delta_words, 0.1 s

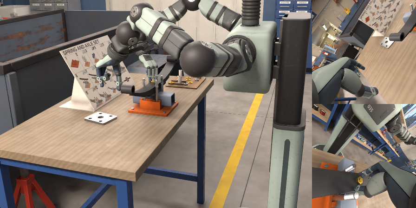R -29 458 1578, 1 100 -3, 46 -3 -89, 14, tips 12 20 104, 13 58 106, 5 36 62, -8 34 55. L -158 348 1159, -1 100 1, 81 1 -59, 39, tips 12 -4 104, 12 -75 106, 5 -36 62, -8 -33 55. Base. Camera 1388, -1 34 94, 100 3 0

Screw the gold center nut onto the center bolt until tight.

R right 2 ccw 1 open 1t500500500i500501500m500500500r500500499 L right 1 up 1 tipaway 0 open 1t500500500m500500500r500500500 B500500500
